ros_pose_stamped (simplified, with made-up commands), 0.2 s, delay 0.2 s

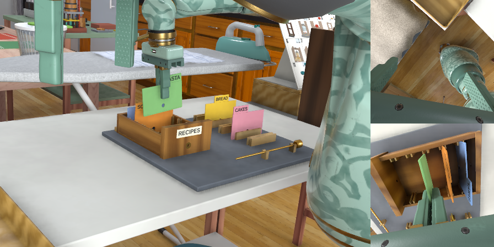R 562 -217 136, -6 -8 -100, 90 -44 -2, 3. L 324 398 320, 0 0 -100, 0 -100 0, 110. Base. Camera 39 786 407, 40 -87 -29, -90 -43 7
right_pose: {position: {x: 0.5616, y: -0.2172, z: 0.1358}, orientation: {x: 0.846, y: 0.530, z: -0.045, w: 0.018}}
right_gripper: {position: 0.0027}
left_pose: {position: {x: 0.3243, y: 0.3982, z: 0.3203}, orientation: {x: 1.000, y: 0.001, z: 0.000, w: 0.000}}
left_gripper: {position: 0.1100}
base: {forward: 0.0000, left: 0.0000, turn_left: 0.000}

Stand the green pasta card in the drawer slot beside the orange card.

right_pose: {position: {x: 0.5620, y: -0.2176, z: 0.1243}, orientation: {x: 0.847, y: 0.530, z: -0.042, w: 0.018}}
right_gripper: {position: 0.0000}
left_pose: {position: {x: 0.3241, y: 0.3980, z: 0.3205}, orientation: {x: 1.000, y: 0.001, z: 0.000, w: 0.000}}
